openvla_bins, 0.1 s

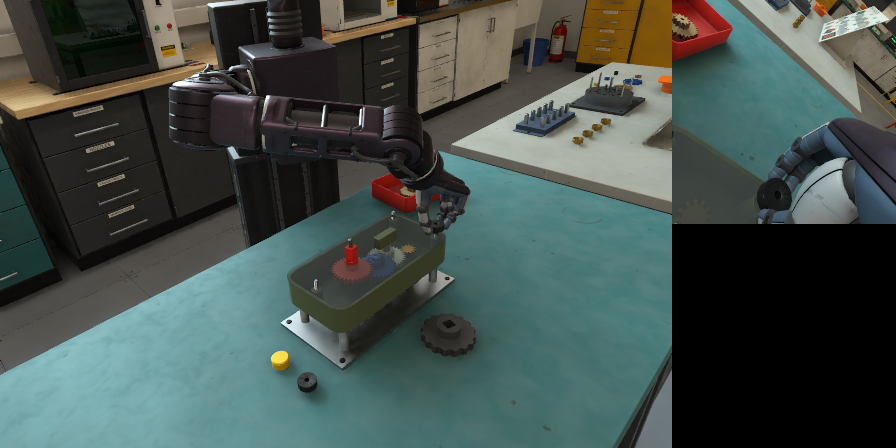R 162 0 769, 6 86 50, 80 -35 49, 19, tips 13 22 104, 20 54 105, 5 54 105, -9 35 47, -18 35 43. Camera 518, -6 -86 -51

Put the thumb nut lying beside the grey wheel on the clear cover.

128 128 128 128 128 128 15 128 128 128 128 128 128 128 128 128 128 128 128 128 128 128
